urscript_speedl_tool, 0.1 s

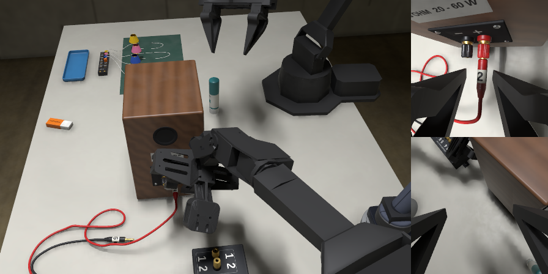R 41 433 728, -14 77 -62, -87 20 45, 66. L -61 606 527, -43 85 30, 90 42 10, 26. Camera 688, -1 67 74, 100 1 0

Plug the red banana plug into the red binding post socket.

speedl(in_tool([0.000, 0.000, 0.000, 0.00, 0.00, 0.00]), a=5) # right
rq_move(0) # right
speedl(in_tool([0.007, -0.003, -0.001, 0.01, 0.02, -0.01]), a=5) # left
rq_move(154) # left
